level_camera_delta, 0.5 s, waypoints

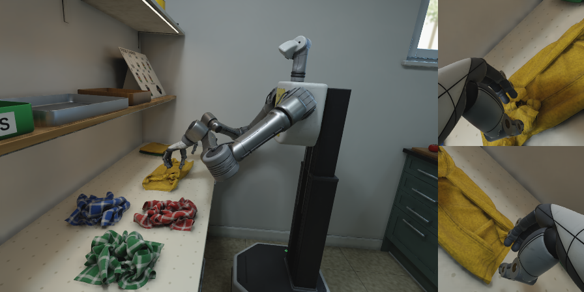R -156 437 1432, -3 100 0, -99 -3 -14, 28, tips 15 28 134, 25 73 135, 7 73 135, -11 73 132. L -191 433 1161, -2 100 0, 97 2 -24, 37, tips 14 -24 134, 25 -78 135, 7 -77 135, -11 -78 132. Base. Camera 1313, 2 26 97, 100 -7 0

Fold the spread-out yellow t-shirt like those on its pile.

R500500500500500500501t500501500i500501500m500500500r500500500 L505530514500500500500t500500500i500500500m500500500r500500500 B500500500
